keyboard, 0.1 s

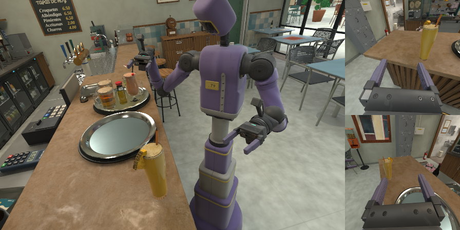R -167 225 764, -14 7 -99, -98 -18 13, 68. L 157 373 405, -82 15 -56, -53 21 83, 68. Camera 567, -5 53 85, 100 9 0

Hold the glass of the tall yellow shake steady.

L> a20 f13 w3 i1 e1 j1
